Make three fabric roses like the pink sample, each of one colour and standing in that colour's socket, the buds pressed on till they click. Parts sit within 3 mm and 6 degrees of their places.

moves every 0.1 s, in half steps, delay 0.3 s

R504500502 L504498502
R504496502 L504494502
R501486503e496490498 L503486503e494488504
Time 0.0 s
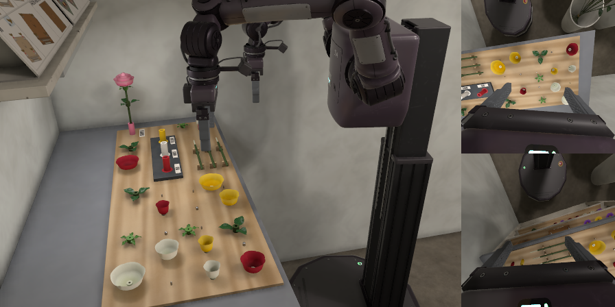C528 R515617574500600500497500400110e567512625 L483600461500600500497500400110e559527452

R501474503e494476498 L503474503e495476502
R503466503e494464498 L502464501e495466502
R504458502e497460497 L504456502e494460504
R502448501e503458499 L503448503e494456508
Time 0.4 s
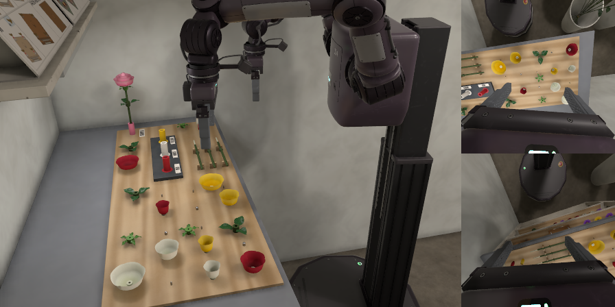C528 R515613574500600500497500400110e568510625 L483597461500600500497500400110e559525452

R502450501e501460498 L501450503e495458507
R503458503e496462498 L504458502e494460504
R503462503e494462498 L504460502e495460502
R502460501e494460498 L501458503e494460504
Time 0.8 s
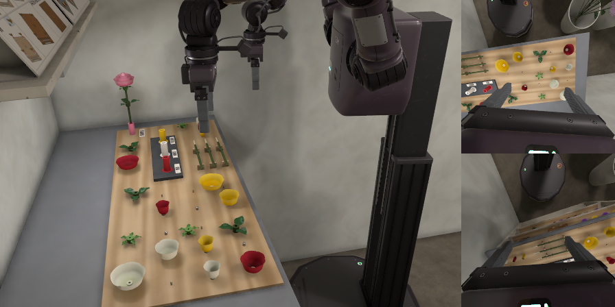C528 R515603574500600500497500400110e569501625 L483586461500600500497500400110e559515453

R502458501e496460498 L501456503e494460504
R503460503e496460498 L503460503e495462502
R503460503e496460498 L505460504e495460502
R504458502e496460498 L504458502e495460502
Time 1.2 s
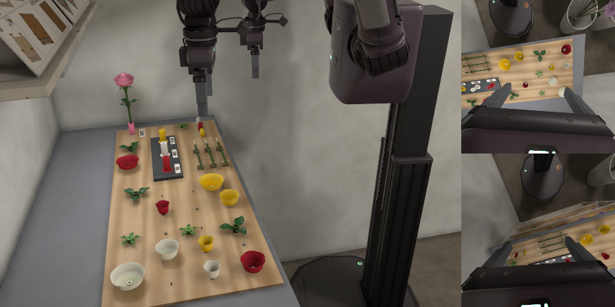C528 R515594573500600500497500400110e568492625 L483577461500600500497500400110e559506453

R504458502e496460498 L504456502e494460504
R503460503e495460496 L503458503e494460504
R501460503e495460496 L503458503e494460504
R502460501e494460498 L504458502e494460504
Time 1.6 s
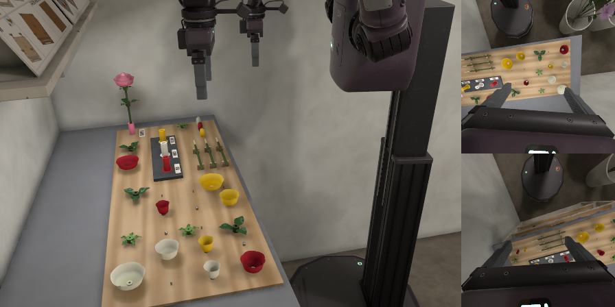C528 R515585574500600500497500400110e569483625 L483568461500600500497500400110e559498453

R504460502e494460498 L504458502e494460504
R503460503e496460498 L503460503e495460502
R503462503e494460498 L503464503e493462501
R504470502e489462495 L504470502e493466497
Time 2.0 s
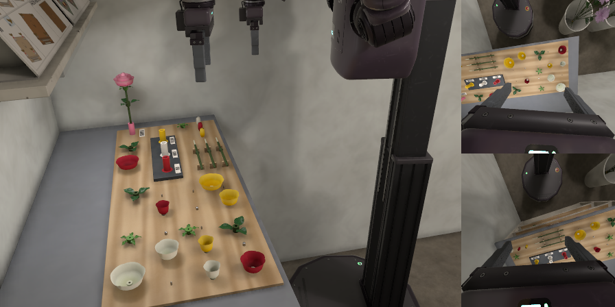C528 R515576574500600500497500400110e568474625 L483559461500600500497500400110e559488453

R504482502e489476495 L504480502e493478497
Le493492501
hold
hold
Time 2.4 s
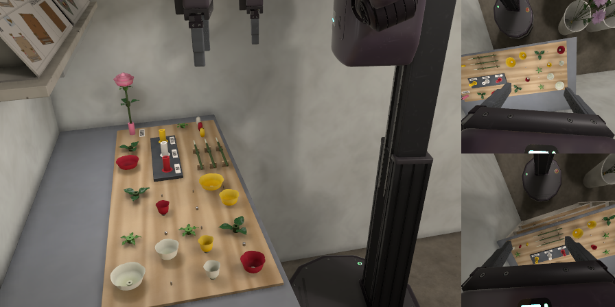C528 R515571574500600500497500400110e567466625 L483554461500600500497500400110e559481452

R503498503 L503496503
hold
hold
R504500502
R507506503502502496500
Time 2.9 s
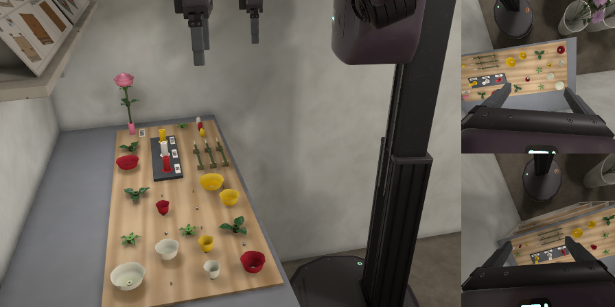C528 R515571574500600500497500400110e567466625 L483554461500600500497500400110e559481452

R511514505501504492500
R515522506502506490500
R518528508504506486500
R524534510505508483500
R530540511506510481500
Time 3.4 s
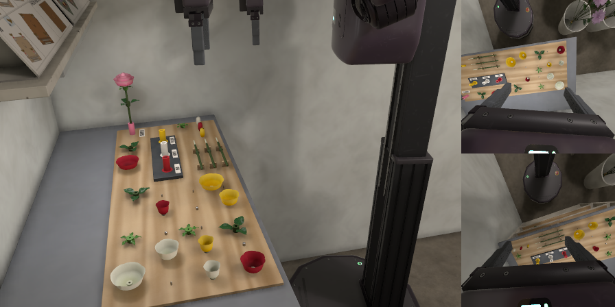C528 R516574574504600501495501400110e564467624 L483554461500600500497500400110e559481452

R537544511508512477500
R543548512509514473500
R549552512510514472500
R557554514511512468500e436542488
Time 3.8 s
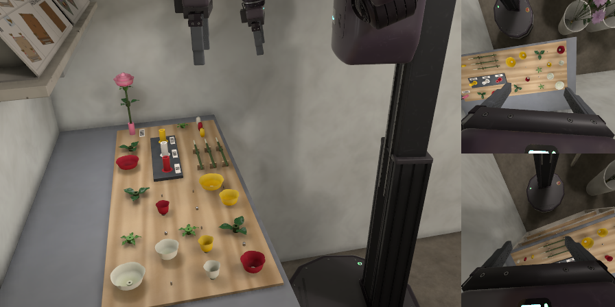C528 R522582576518598505489507401110e556470622 L483554461500600500497500400110e559481452

R564554514514514467500e432548486
R571552513515514465500e434552483
R577550513518514462500e435558479
R583548514521512461500e436568477
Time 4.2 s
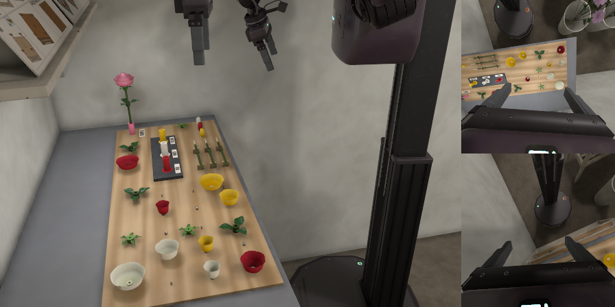C528 R534595578544589511481522404110e543479619 L483554461500600500497500400110e559481452

R590544512521512461500
R597538513524512460500
R601532513524510458500
R604524512527508457500
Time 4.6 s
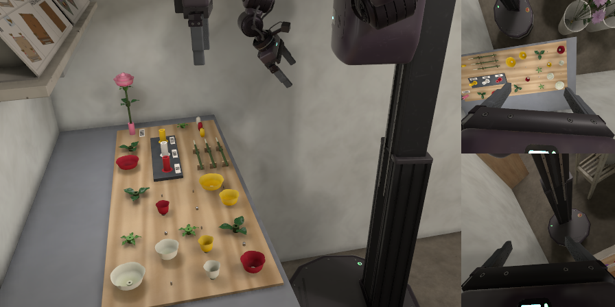C528 R552606581569570518481542411110e529493614 L483554461500600500497500400110e559481452

R606516510527504457500
R607508509529502458500
R605502508529500458500e473606476
R595508506524500464500e486610483
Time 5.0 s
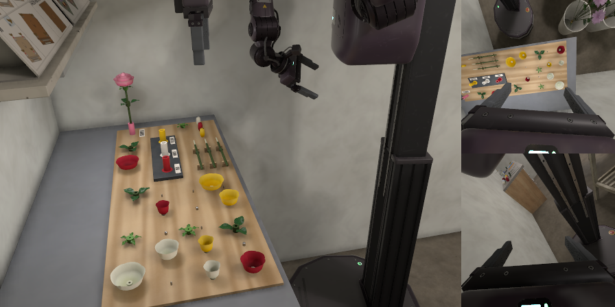C528 R575612583589539525494564423110e519513608 L483554461500600500497500400110e559481452

R575534502513502479500e492608494
R555564497502506494500e501602507
R544584499498506506500e511596515
R538598508495506511500e517598520
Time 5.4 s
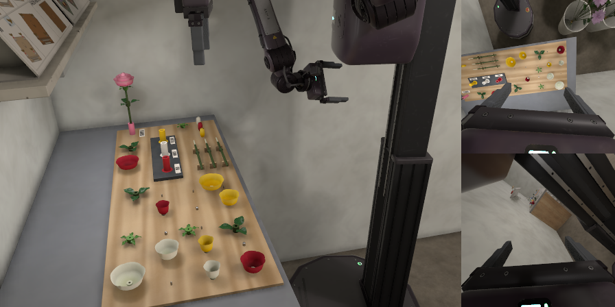C528 R593614584595512530511576436110e515537605 L483554461500600500497500400110e559481452

R538602518495504513500e525594528
R540598528496500514500e531588529
R543588536499496513500e537582526
R548580546502494512500e540576524
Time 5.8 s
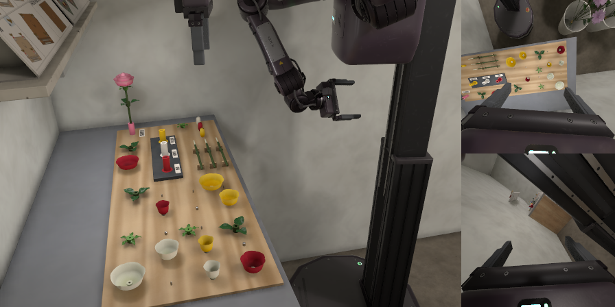C528 R602633585596515525505575434110e519560610 L483554461500600500497500400110e559481452

R551570554502490510500e543568522
R552560557503488508500e544562519
R553550559505486504500e547558518
R551540563504486502500e545550517
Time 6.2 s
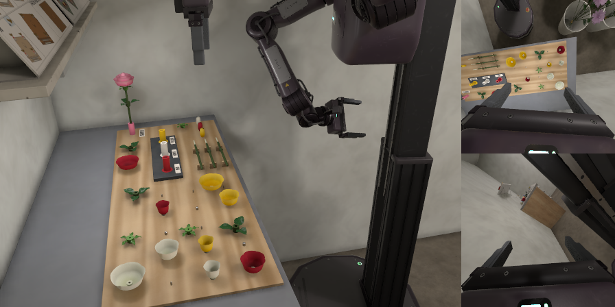C528 R612652594593522528502575434110e528577615 L483554461500600500497500400110e559481452

R550530562504486500500e543542516
R547524559503486499500e542538514
R544516556503486499500e538532512
R538510549503486497500e535526510
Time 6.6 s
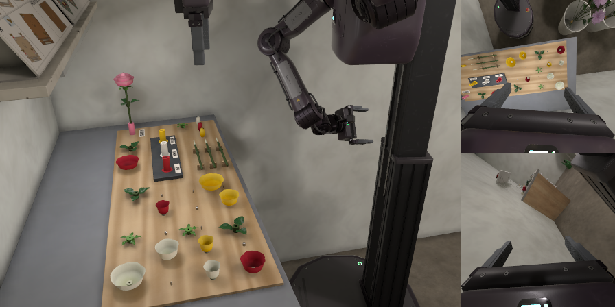C528 R623663607590523538507577437110e538589619 L483554461500600500497500400110e559481452

R532508542503488497500e530522506
R528504536502490496500e524516506
R522502529501492498500e517512505
R516502520501494498500e511508505
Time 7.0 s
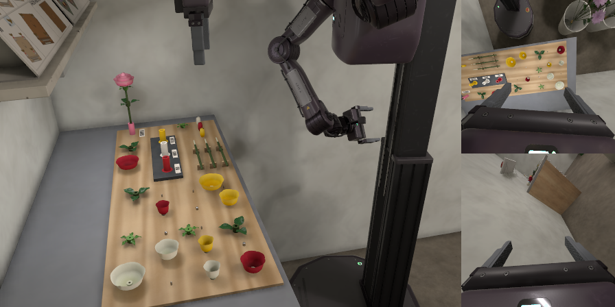C528 R632666618586520548515579440110e546595622 L483554461500600500497500400110e559481452

R508500512e508504501
hold
R502500501
hold
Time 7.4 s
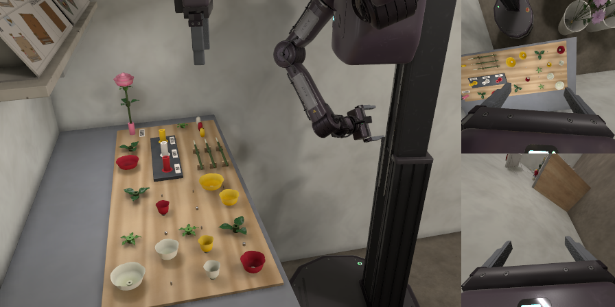C528 R636666624583518552520579442110e550597623 L483554461500600500497500400110e559481452

hold
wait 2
R504500502
hold
hold
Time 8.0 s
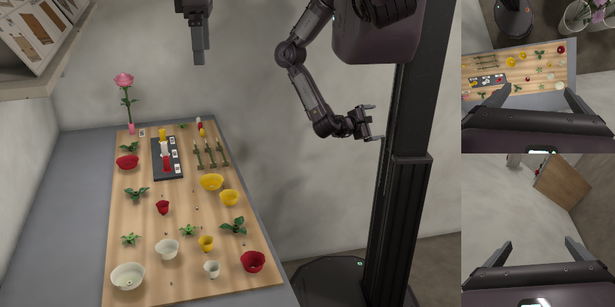C528 R636666624583518552520579442110e550597623 L483554461500600500497500400110e559481452

hold
B503500499
B510500495
R501500503 B521501489
B531501484
B539501481
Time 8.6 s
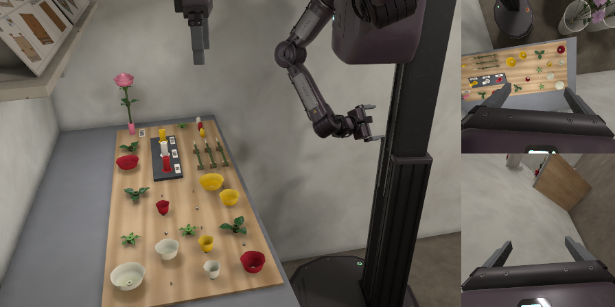C528 R635666624584518551519579442110e548597623 L481554462500600500496500400110e556481452

B543501479
B545501477
B543501477
B539501480
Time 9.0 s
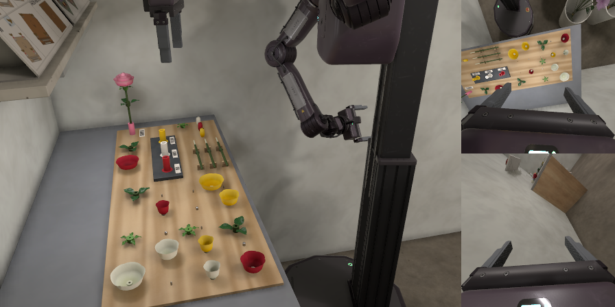C528 R620666622587517546516579441110e537597626 L456555470500600500490500400110e534481455

B532501484
B522501489
B512501494
hold
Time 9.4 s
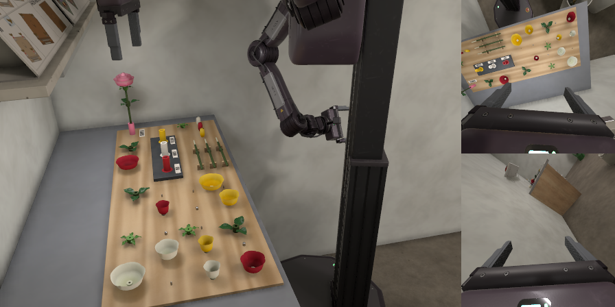C528 R609666622589517542512579440110e524597631 L437554478500600500485500401110e512481460

hold
hold
hold
hold
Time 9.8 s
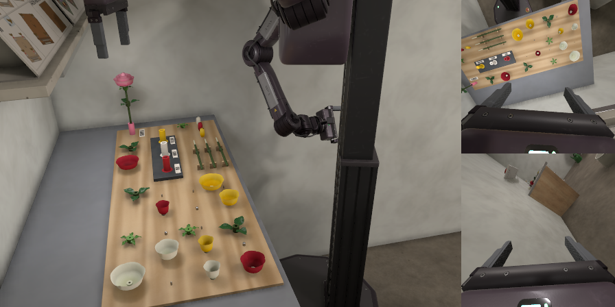C528 R608666621590518541512579440110e522597632 L435554480500600500484500401110e508481460

hold
hold
hold
hold
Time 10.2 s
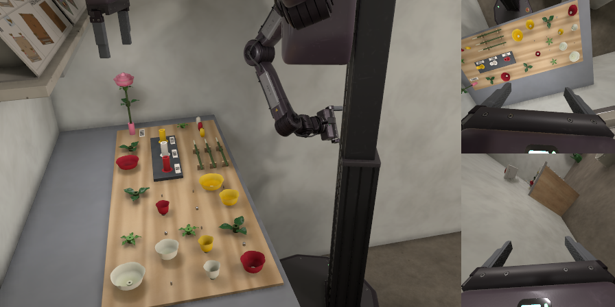C528 R607666621590517541512579440110e522597632 L434554480500600500484500401110e507481461

hold
hold
L502498496500498500500
L503498488501496503500
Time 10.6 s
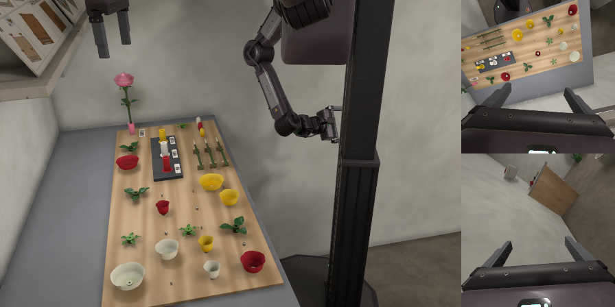C528 R608666621590518541512579440110e522597632 L435554480500600500484500401110e508481461

L506496476501494503500
L509496463500492504500
L511498455502490505500
R502500501 L514500447504488506500e524508473
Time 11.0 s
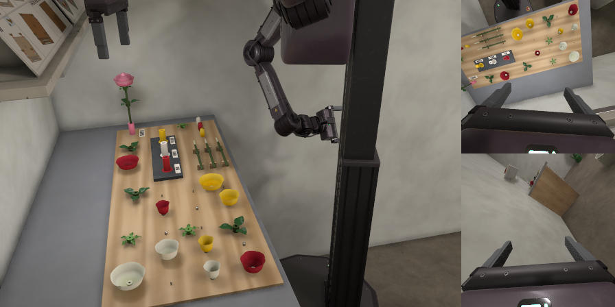C528 R607666621590518541512579440110e522597632 L435554476499600501487500401110e509482459

L516504442504486506500e530510469
L518508438506484507500e533516464
L520514437508482506500e535524458
L525522437508482506500e536532457
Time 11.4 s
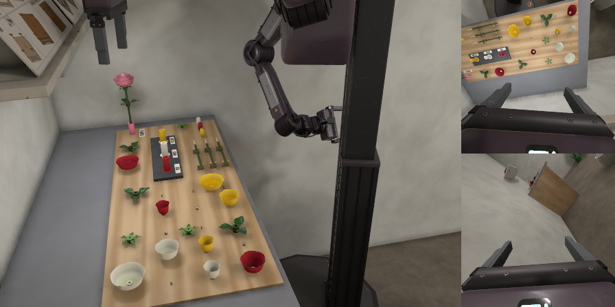C528 R607666621590518541512579440110e522597632 L437555463494600503497503400110e515484452

L528532440508484506500e537540455
L530544450511484505500e535546454
L530554461514486504500e532554455
L526564474516488503500e527562457
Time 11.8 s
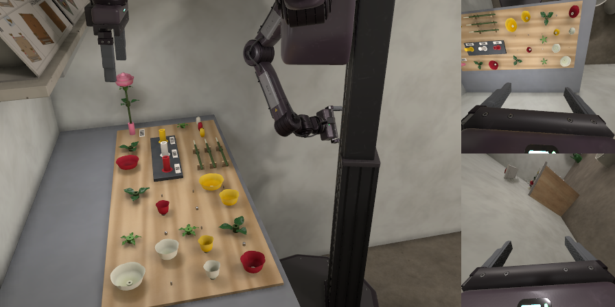C528 R607666621590518541512579440110e522597632 L442561449489599510510511401110e524491442

L524574490517490501500e522570459
L519584510520494500500e511580463
L513596536522500499500e501590468
L508606564525506498500e489594476
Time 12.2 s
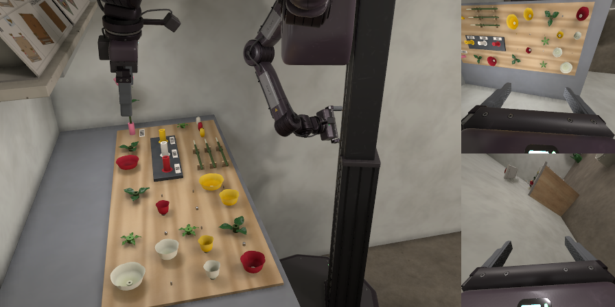C528 R607666621590518541512579440110e522597632 L447577445486597522518524405110e532505432

L505606591528512497500e473598486
L501600616526518496500e459604494
L498586638523524497500e450600505
L501574655522528499500e441588516
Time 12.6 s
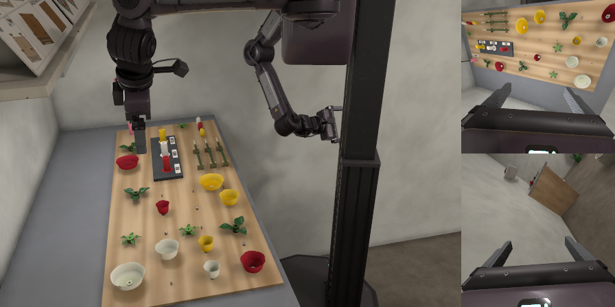C528 R607666621590518541512579440110e522597632 L448600460490590542513543410110e530526426

L503560666519534502500e429576529
L510546671516538503500e420566540
L517532675511540505500e416552549
L525522671508542508500e412538558
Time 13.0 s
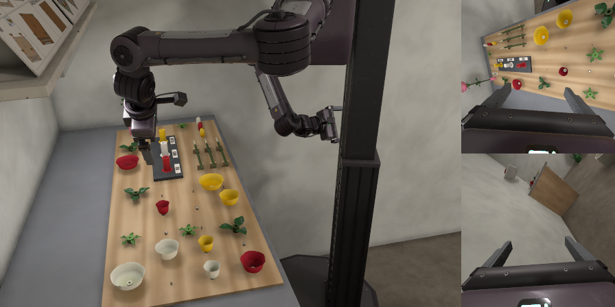C528 R607666621590518541512579440110e522597632 L447615490501584555496555416110e517545430

L532514659502544510500e412522565
L540510645500546511500e414506570
L546506628496546514500e418496576
L548506612493546517500e426484577
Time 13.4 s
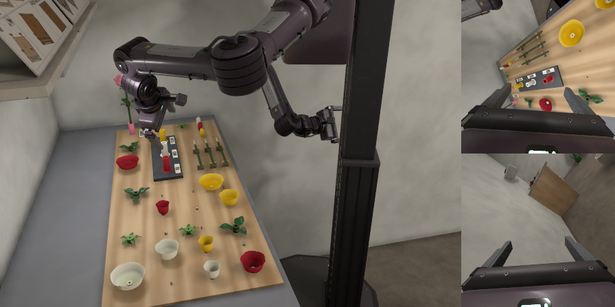C528 R607666621590518541512579440110e522597632 L451621527516581557467559426110e498554442

L548506592490544518500e431474579
L545508573485540520500e441464577
L540512554484538522500e447458579
L532514537482536521500e456456577
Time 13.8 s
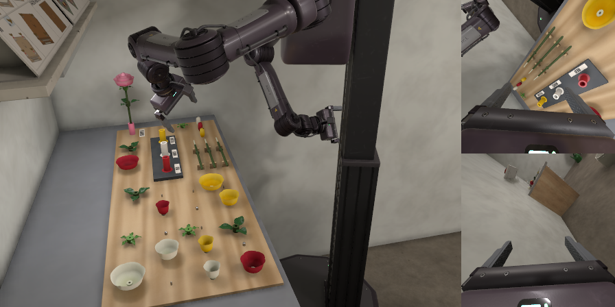C528 R607666621590518541512579440110e522597632 L461623553525586545437550440110e481551458

L523514523482534521500e465452572
L515512511482530521500e472450566
L508512501482528521500e479452559
L503512497483524519500e486456557
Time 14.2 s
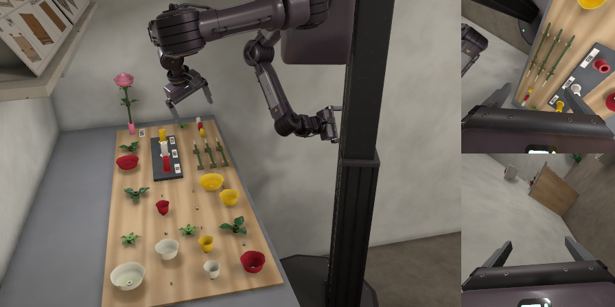C528 R608666621590518541512579440110e522597632 L468626562519595524414528458110e471541474

L499510491484520517500e492458555
L494506489485518515500e495462543
L493504486487516514500e498472536
L492502488490512513500e500474530
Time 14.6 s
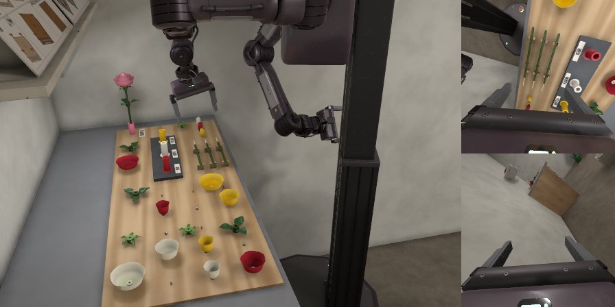C528 R607666622590518541512579440110e522597632 L468629561510599510406513470110e468530487

L493502491492508509500e501476524
L495500491493506506500
L498498495
hold
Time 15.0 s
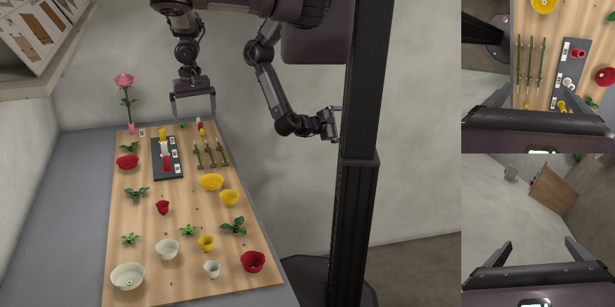C528 R608666621590518541512579440110e522597632 L466630559501600501402501479110e468524493

hold
hold
hold
L503498497
hold
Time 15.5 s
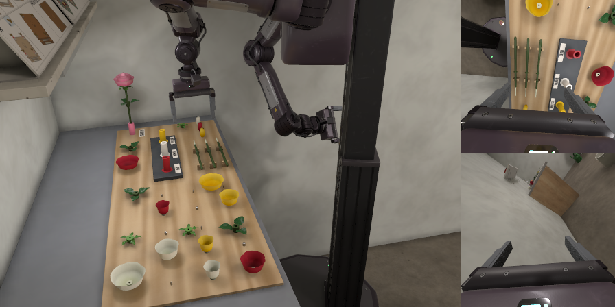C528 R607666621590518541512579440110e522597632 L465630558501600500402500480110e468524494

L503498499
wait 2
L503502499496500500460
L503508497494500499460
L503530497490500498460
L502552496487502499500
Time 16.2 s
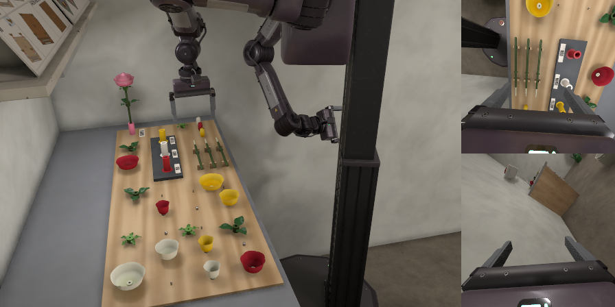C528 R607666621590518541512579440110e522597632 L465630558500600500402500480110e468524495

L501570498486502498460
L502576496486500498460e500546556
L504564495487500499463e500538550
L504544495491500501500e503530534
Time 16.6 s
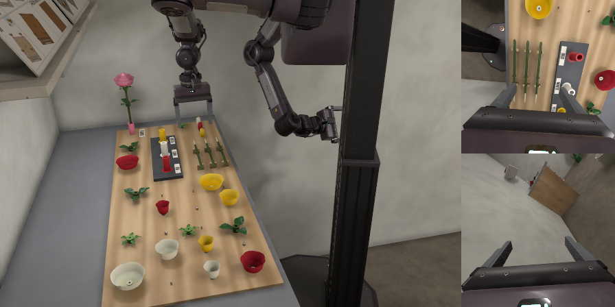C528 R608666621590518541512579440110e522597632 L466638558502600491402500480074e467531504

Re498500499 L502522494e503516514
hold
L501498498
hold
